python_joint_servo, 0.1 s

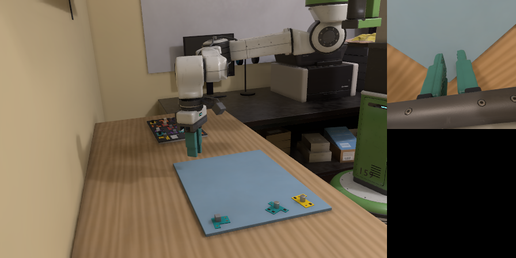R joints 38 84 -93 102 84 -89 116, 877 55 69, -1 0 -100, 78 63 0, 19. Torso joints 393. Base. Camera 1226 793 404, -41 -86 -32, -89 45 -6
arm.servo_j([0.663, 1.473, -1.616, 1.784, 1.471, -1.550, 2.017])
arm.gripper.move(0.019)
torso.move(0.393)
base.move(0.000, 0.000, 0.000)

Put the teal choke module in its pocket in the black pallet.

arm.servo_j([0.516, 1.466, -1.602, 1.676, 1.460, -1.553, 1.915])
